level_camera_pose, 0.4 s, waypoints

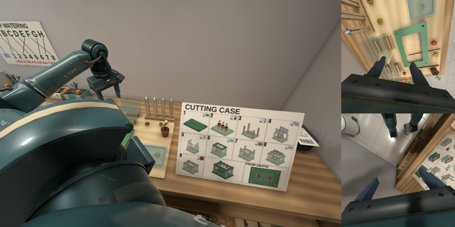R 315 156 -4, 0 100 0, -61 0 80, 110. L -269 311 498, -8 99 13, -61 6 -79, 66. Base. Head 53 38. Camera 539, 0 62 78, 100 0 0
R579539249500600500439500580110 L433578375492599513439506421066 B500500500 E500500

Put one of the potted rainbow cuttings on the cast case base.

L401585372492600505478503403066
